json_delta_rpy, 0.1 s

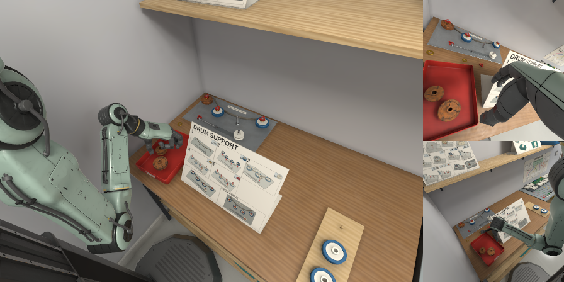R 378 145 204, -7 5 -100, 86 -50 -9, 88, tips 20 3 149, 31 109 150, 8 109 150, -13 49 79. Base. Camera 123 -403 855, 45 47 -76, 62 -77 -10

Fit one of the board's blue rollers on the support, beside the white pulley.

{"arm": {"position": {"x": 2.1, "y": -18.5, "z": 7.0}, "rotation": {"roll": 0.7, "pitch": 1.3, "yaw": -0.5}}}
